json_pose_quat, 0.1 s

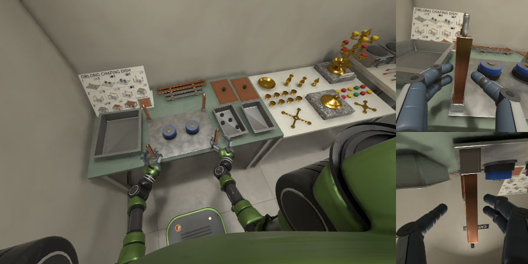R 532 -266 94, 99 4 -10, -4 100 -2, 62, tips 0 -34 145, 12 45 147, -12 45 147. L 535 148 108, 99 -1 -11, -1 -100 0, 31, tips 0 24 145, 12 -23 146, -12 -24 146. Base. Camera 98 -17 930, 51 -13 -85, -25 -97 0
{"right": {"position": [0.532, -0.266, 0.094], "rotation": [0.670, -0.021, 0.742, 0.008], "gripper": 0.062, "thumb": [0.000, -0.034, 0.145], "index": [0.012, 0.045, 0.147], "middle": [-0.012, 0.045, 0.147]}, "left": {"position": [0.535, 0.148, 0.108], "rotation": [0.005, 0.747, -0.005, 0.665], "gripper": 0.031, "thumb": [0.000, 0.024, 0.145], "index": [0.012, -0.023, 0.146], "middle": [-0.012, -0.024, 0.146]}, "base": [0.000, 0.000, 0.000]}

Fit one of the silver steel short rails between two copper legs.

{"right": {"position": [0.517, -0.267, 0.099], "gripper": 0.060, "thumb": [0.000, -0.037, 0.145], "index": [0.012, 0.039, 0.147], "middle": [-0.012, 0.038, 0.147]}, "left": {"position": [0.518, 0.147, 0.114], "index": [0.012, -0.024, 0.146], "middle": [-0.012, -0.023, 0.146]}}
